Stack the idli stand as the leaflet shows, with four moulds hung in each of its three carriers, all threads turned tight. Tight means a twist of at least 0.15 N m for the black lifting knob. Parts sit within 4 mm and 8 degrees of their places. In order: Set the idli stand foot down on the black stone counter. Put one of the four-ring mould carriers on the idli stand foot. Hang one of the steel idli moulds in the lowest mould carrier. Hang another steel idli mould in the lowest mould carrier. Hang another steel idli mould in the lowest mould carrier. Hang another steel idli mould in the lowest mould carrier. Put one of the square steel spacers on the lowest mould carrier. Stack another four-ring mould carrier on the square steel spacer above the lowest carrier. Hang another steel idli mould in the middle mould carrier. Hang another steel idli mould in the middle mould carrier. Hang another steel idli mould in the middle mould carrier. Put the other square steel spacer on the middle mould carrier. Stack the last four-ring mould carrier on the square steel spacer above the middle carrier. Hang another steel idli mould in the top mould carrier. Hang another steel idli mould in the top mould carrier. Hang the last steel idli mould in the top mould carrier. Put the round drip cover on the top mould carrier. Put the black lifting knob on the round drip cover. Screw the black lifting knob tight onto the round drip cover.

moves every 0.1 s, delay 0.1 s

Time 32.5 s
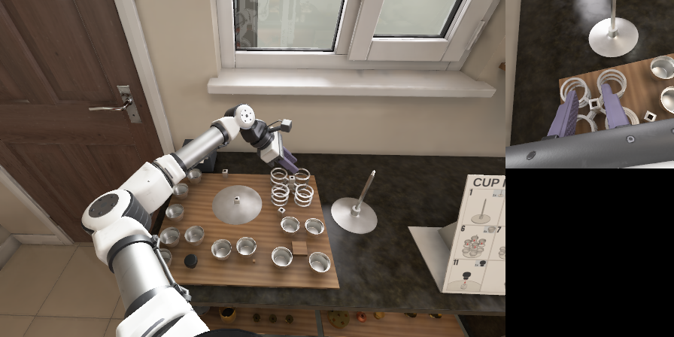C543 R534627384571571498496500400032e439594313 E485543

R501513501
R502522501
R503526500
R502525500
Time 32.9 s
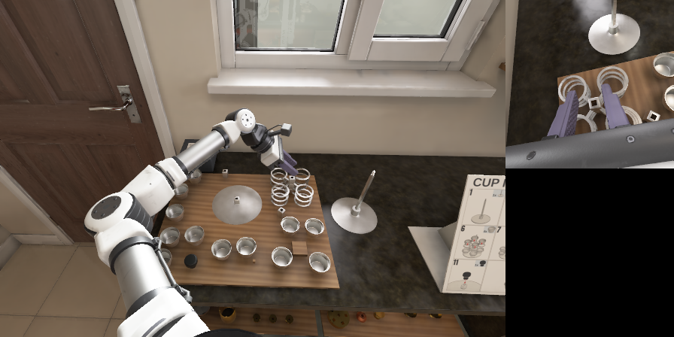C543 R534631384571571498496500400032e439596313 E485543

R501520501
R500514500
R500509500500500500468
R500504500
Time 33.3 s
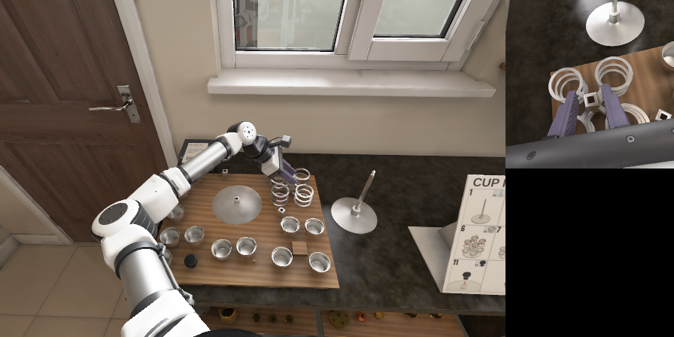C543 R535640384571571498496500400032e440601312 E485543

R500502500
hold
R500501500
hold
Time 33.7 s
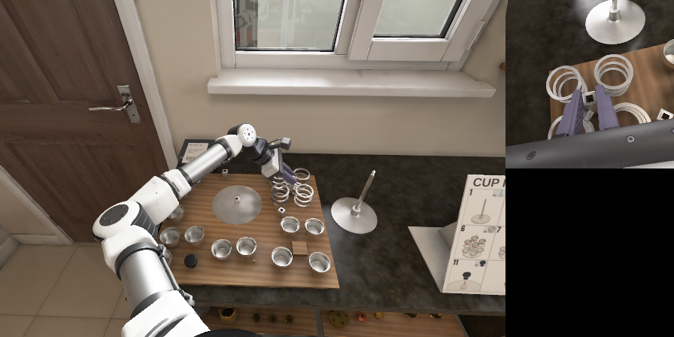C543 R535641384571571498496500400018e440601312 E485543

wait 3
R500495500
R501488499
R504476497500499500500
R509468493500497500500
R519464485500495500500
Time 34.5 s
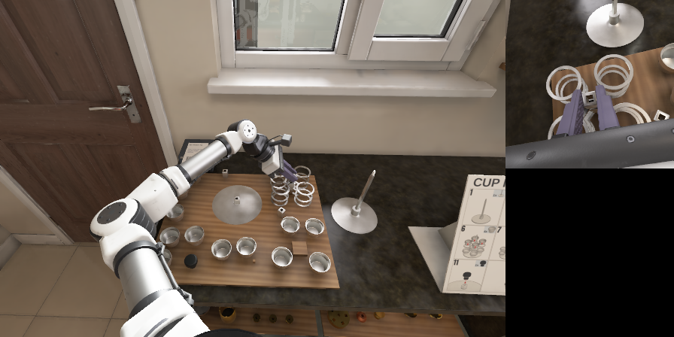C543 R535637384570571498497500400018e440599312 E485543

R528464479500493500500
R534466474500492499500
R536466472500491499500
R537466471500490499500
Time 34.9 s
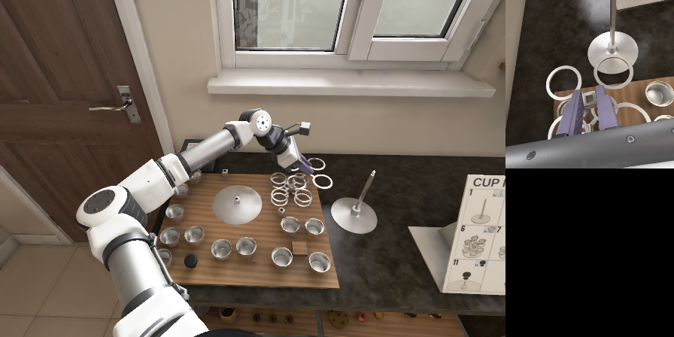C543 R545622376570571505506500400018e438590313 E485543

R538467471500490499500
R539470473500491500500
R539474476500491500500
R534483483500492499500
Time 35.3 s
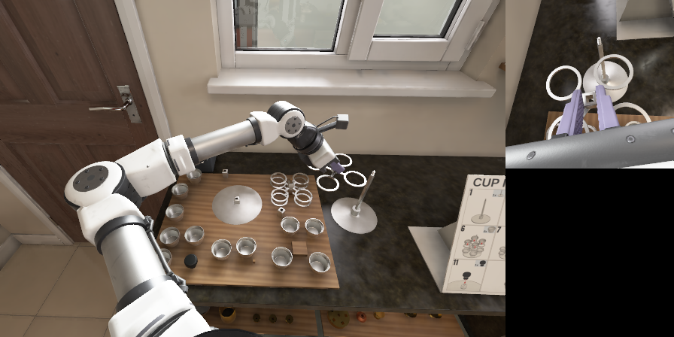C543 R560609365569571514520501402018e440576315 E485543

R525492491500494499500
R513498497
R505499499
hold
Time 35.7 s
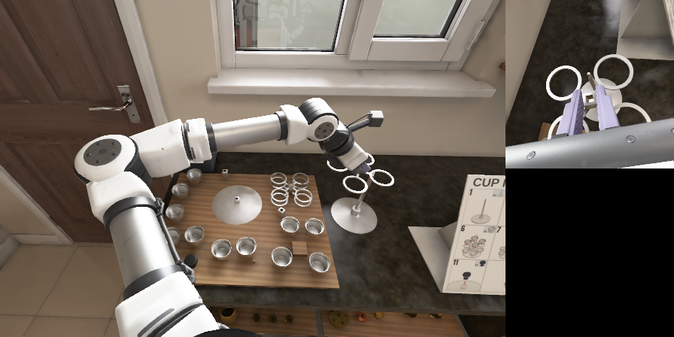C543 R571605360568571520528500404018e446567319 E485543

hold
R503500501
R507500502
R512500504
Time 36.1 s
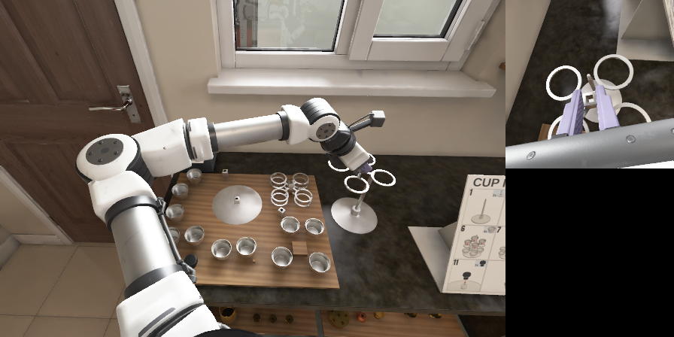C543 R572605360568571520528500404018e447567319 E485543

R516500506
R518500506
R519500506
R516501505
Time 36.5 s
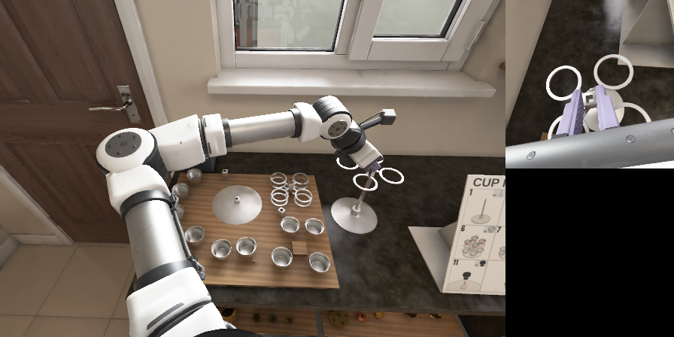C543 R579605362568571520528500404018e452567322 E485543

R513503504
R507505502
R504506501
R501507501
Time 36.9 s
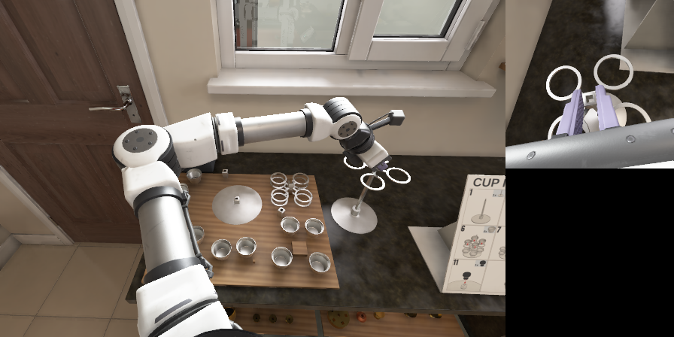C543 R583607363568571520528500404018e457567325 E485543

R500507500
R499507500
R499505500
hold
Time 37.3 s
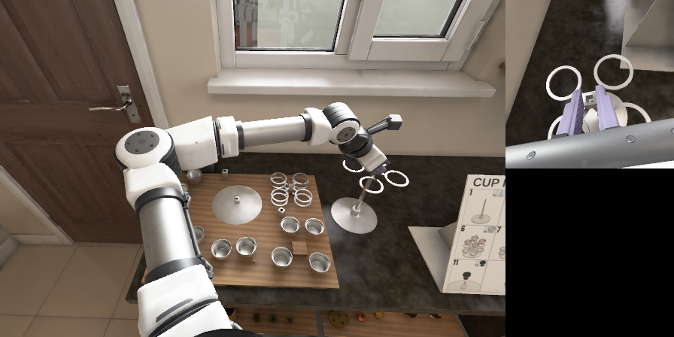C543 R583609364568571520528500404018e457568325 E485543

hold
R500500500
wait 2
R500502500
R500504500
R500505500
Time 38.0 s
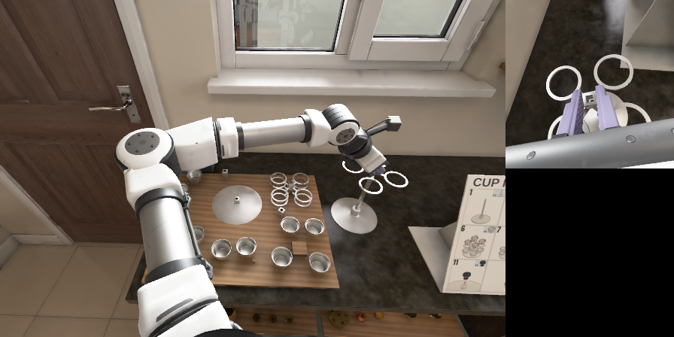C543 R583610364568571520528500404018e457569325 E485543

R500505500
R500505499
R500506499
R500506500
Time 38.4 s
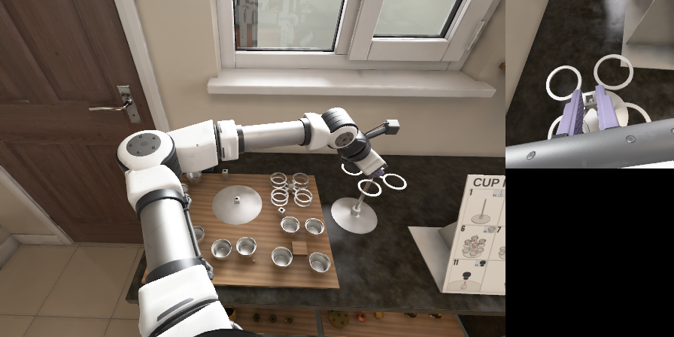C543 R583612364568571520528500404018e457570325 E485543

R500506500
hold
hold
hold
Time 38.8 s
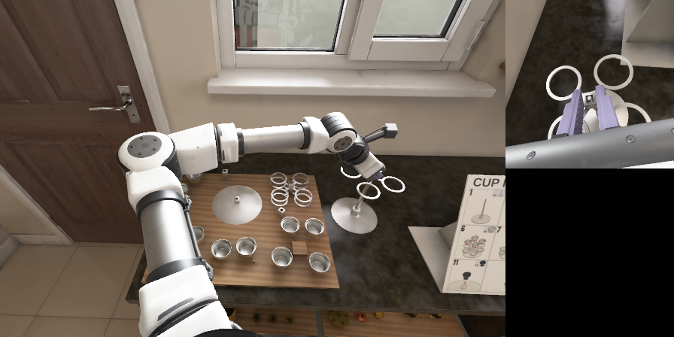C543 R583615363568571520528500404018e457571325 E485543

R500503500
R500507500
R500514500
R500520500
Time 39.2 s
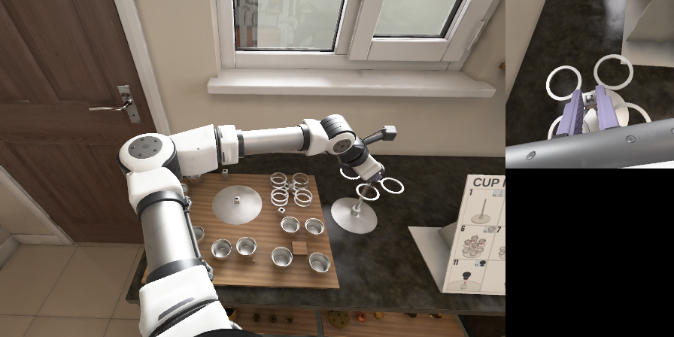C543 R583616363568571520528500404018e457571325 E485543

R500526500
R500527500
R500529500
R500529500
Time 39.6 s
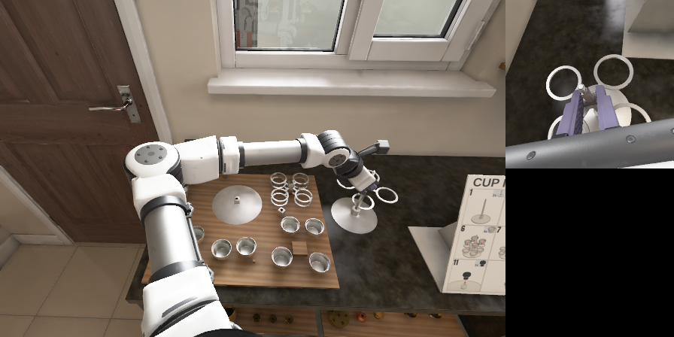C543 R583627363568571520528500404018e457576326 E485543

R500529500
R500529500
R500528501
R500527500
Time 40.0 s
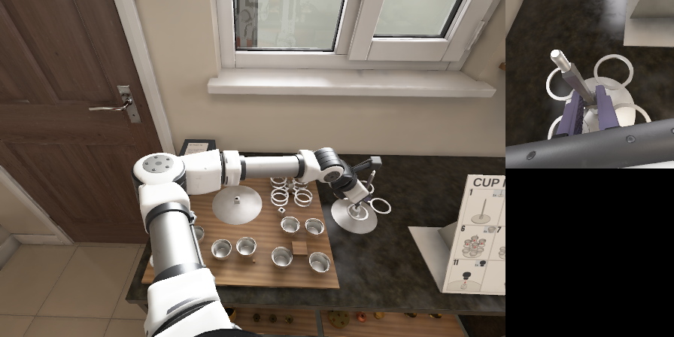C543 R583639363568571520528500404018e458583326 E485543

R500522500
R500517500
R500510500
R500505500500500500514
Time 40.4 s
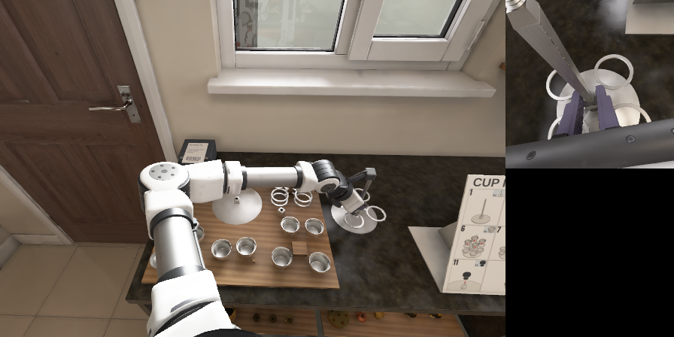C543 R583647363568571520528500404018e458588326 E485543

R500502500
R500502500
hold
hold
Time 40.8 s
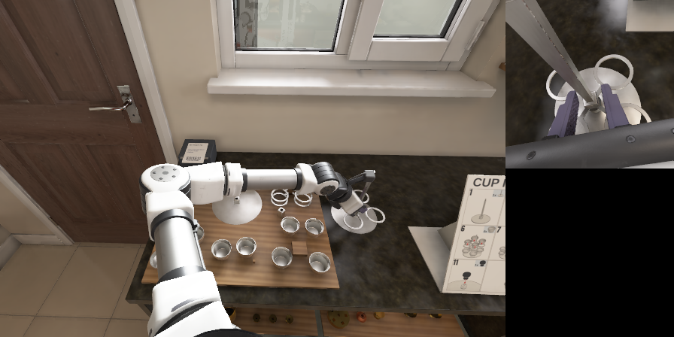C543 R583649363568571520528500404032e459589326 E485543

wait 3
R496495499
R491490497
R483483495500499501500
R478480493499500502500
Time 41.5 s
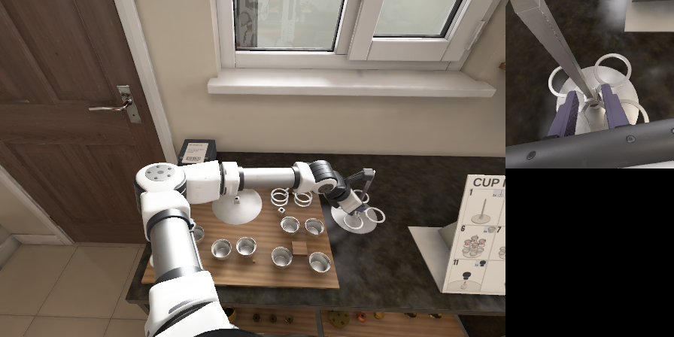C543 R581646363568571520528500404032e457588325 E485543

R475483491498500506500
R475489489496500511500
R475495488495500516500
R476498487494500518500
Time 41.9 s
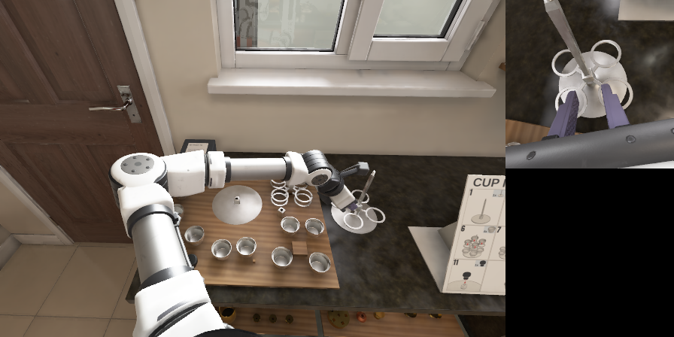C543 R571640359560578518529500404032e451580323 E485543

R475500486494500519500
R475500486494500519532
R474499487494500519500
R474498487494500519500
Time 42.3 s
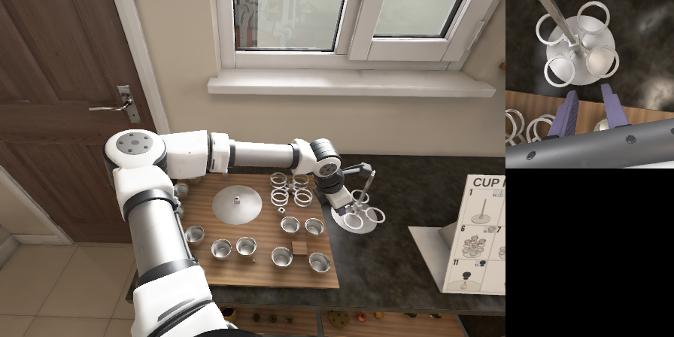C543 R561639353537592511529500404032e453568323 E485543

R474498487494500520500
R475499487494500520500
R477502488495500518500
R480506490495500514500
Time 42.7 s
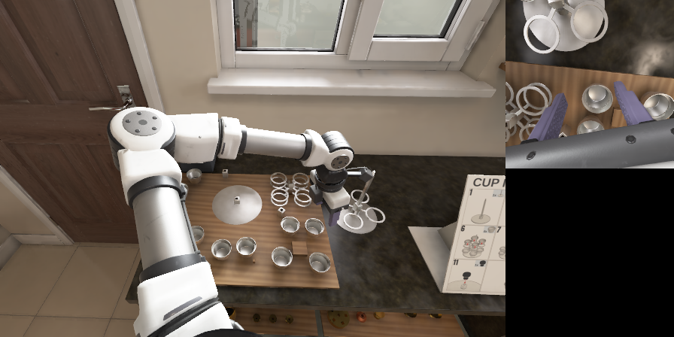C543 R550639348511599503529500404064e458558323 E485543

R487510494497500509500
R494512497498500505500
R499509499
hold
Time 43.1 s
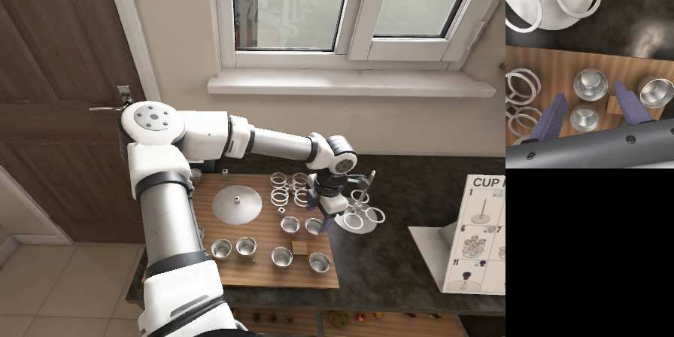C543 R545643346500600500529500404064e462556324 E485543

hold
hold
R499505500
R498511499
R498517499
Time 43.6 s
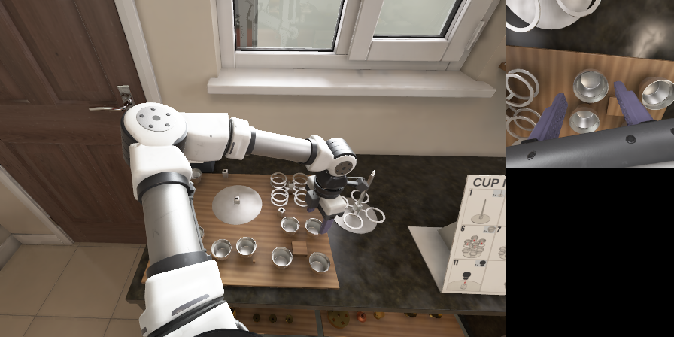C543 R545645346500600500529500404064e462557325 E485543

R499519499
R499515499
R500508500501500500480
R500504500
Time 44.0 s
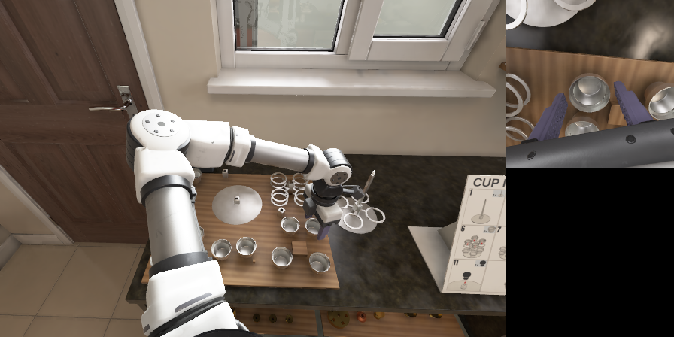C543 R545651345500600500529500404064e462560326 E485543

hold
hold
hold
R500500500
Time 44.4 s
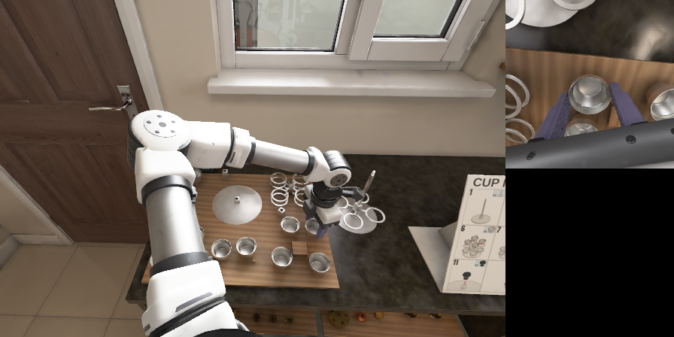C543 R545652345500600500529500404053e463561326 E485543

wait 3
R500496500
R502491500
R509484502
R519480504
R532480506
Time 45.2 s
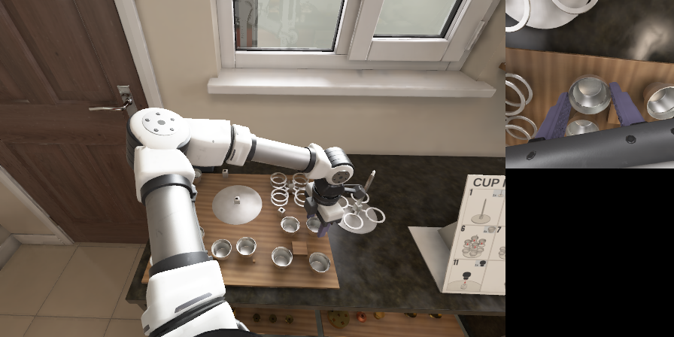C543 R546648345500600500529500404053e463559326 E485543

R542483508
R547484509
R547486509500500499500
R541492508
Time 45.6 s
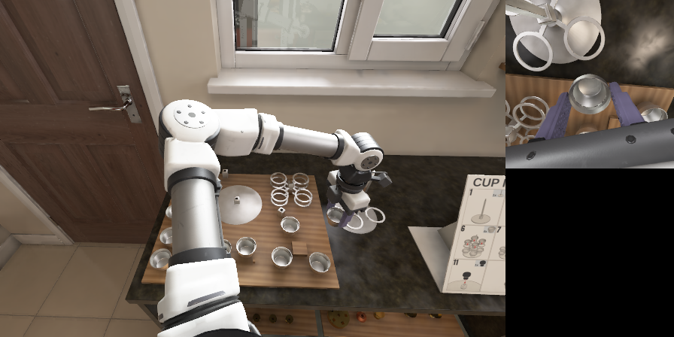C543 R561641348499600500528500404053e477558330 E485543

R532500507
R519506504
R508509501
R502507500
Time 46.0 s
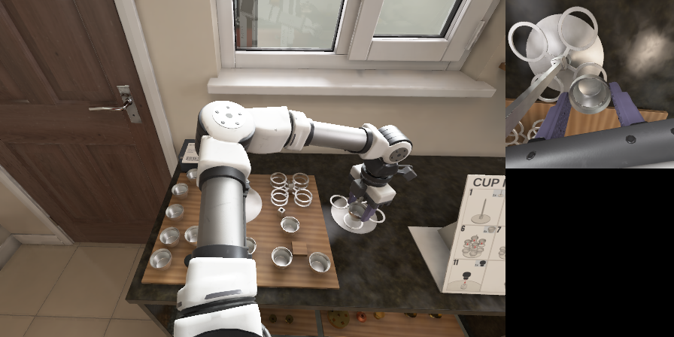C543 R575640351500600500529500404053e489560332 E485543

R500503500
hold
hold
R499503500
R499506500
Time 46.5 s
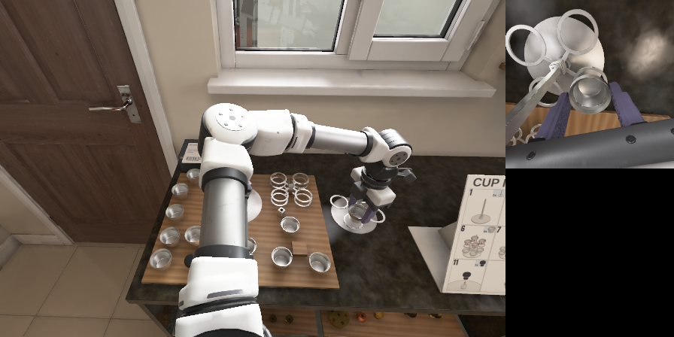C543 R575642351500600500529500404053e490561332 E485543

R499512500
R499515500
R499516500
R499513500
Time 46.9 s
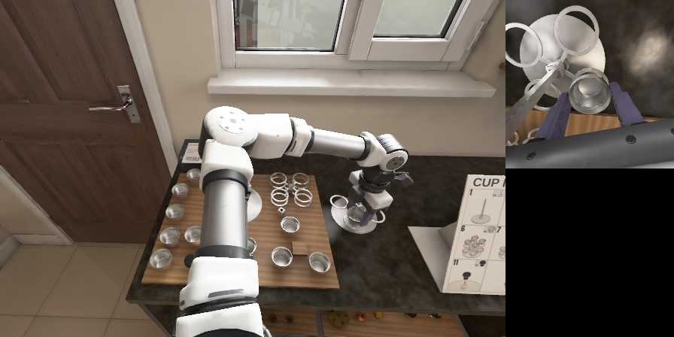C543 R575646351500600500528500404053e490563333 E485543

R500508500
R500503500500500500512
R500502500
R500502500
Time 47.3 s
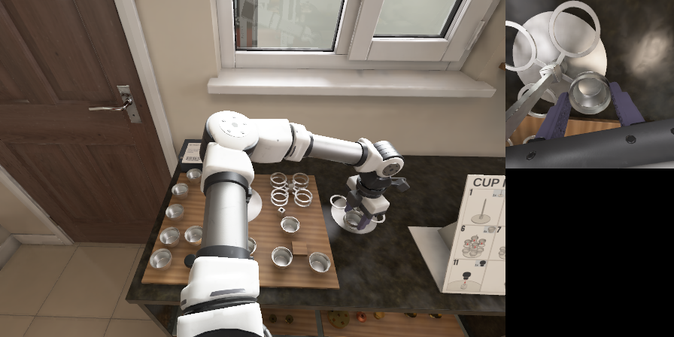C543 R575650351500600500528500404053e490565333 E485543

hold
hold
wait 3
R500495500
R498489499
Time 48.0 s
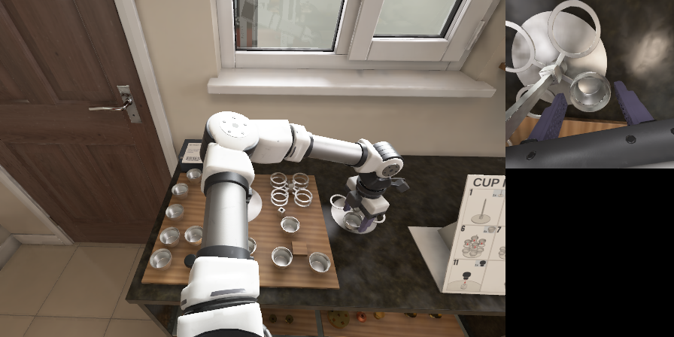C543 R575650351500600500528500404065e490566333 E485543

R491483499500503500500
R480481498500505500500
R465484497500509500500
R453490496500512500500
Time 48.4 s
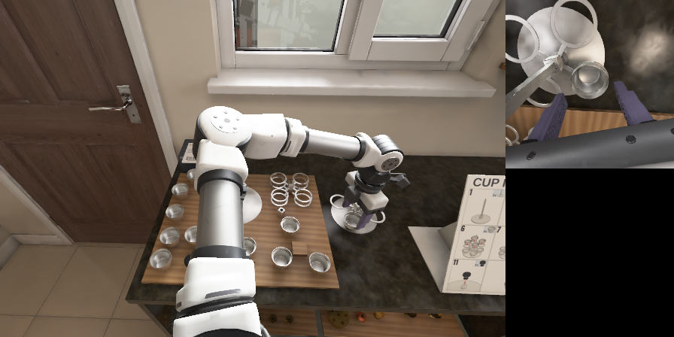C543 R571644351500600500525500403065e486562332 E485543

R446494496500515500500
R444495495500515501500
R444495495499515501500
R446496495499514501500
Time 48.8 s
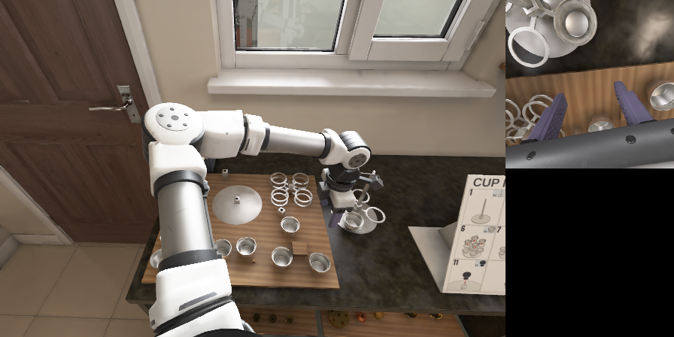C543 R550641349501600501506501400065e466558326 E485543

R451500496499513501500
R460505497500511501500
R476510498500507500500
R490512499
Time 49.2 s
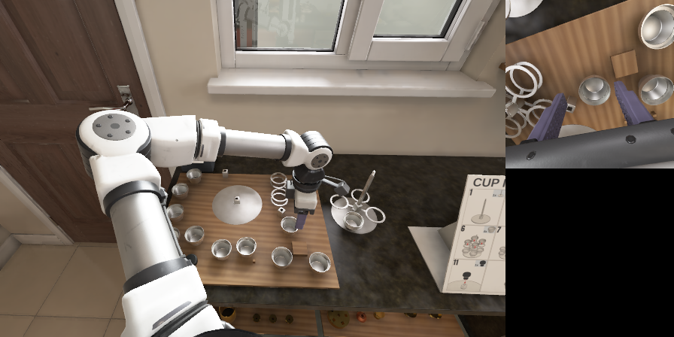C543 R531641347500600500488500401065e449557318 E485543

R498508499
hold
R500500500
hold
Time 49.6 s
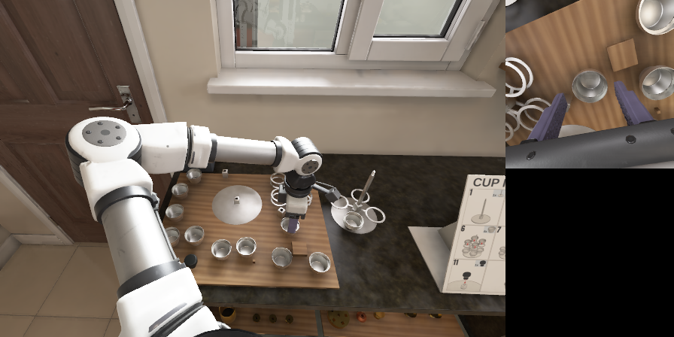C543 R528644347500600500485500401065e447558317 E485543

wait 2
R499505500
R499510501
R499516501
R499518501
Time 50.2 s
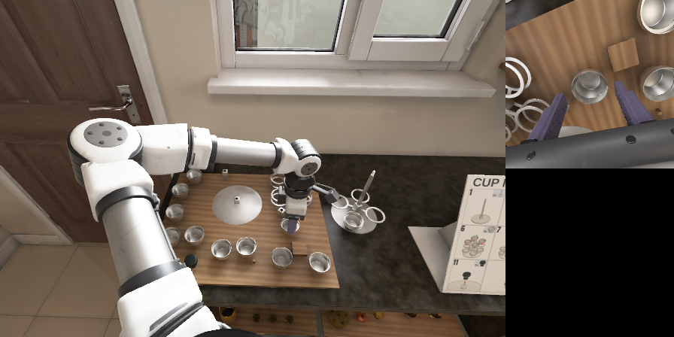C543 R528646347500600500485500401065e447559317 E485543

R500514500
R500507500500500500479
R500503500
R500502500
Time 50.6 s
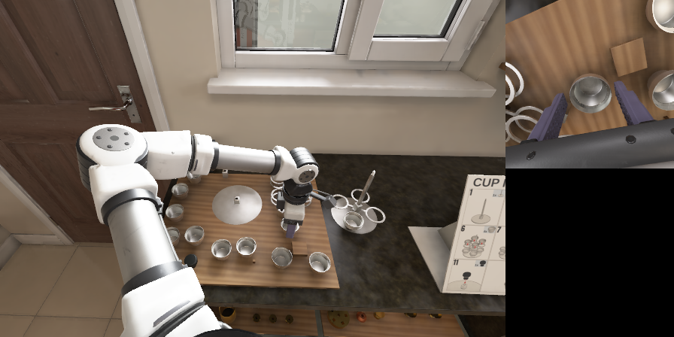C543 R528651347500600500485500401065e447562318 E485543

hold
hold
hold
hold
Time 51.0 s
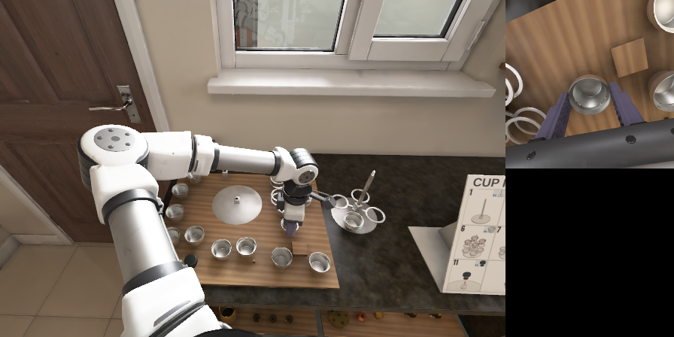C543 R528652347500600500485500401052e447563318 E485543

hold
R500494500
R503488502
R512481509500498500500
R523478517500496500500
R534477525500493500500
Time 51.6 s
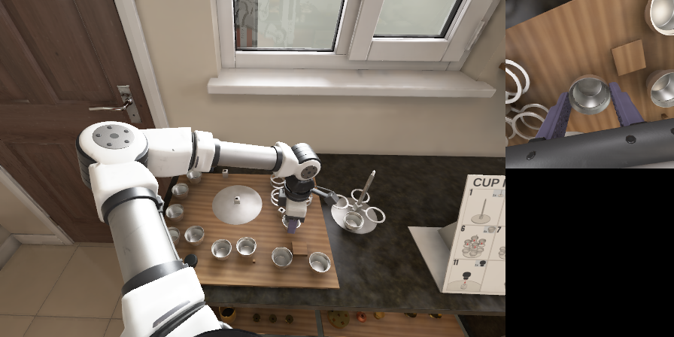C543 R530648349500600500486500401052e449561319 E485543

R541480530500491500500
R545481533500491500500
R546482534501491500500
R546481534501491500500
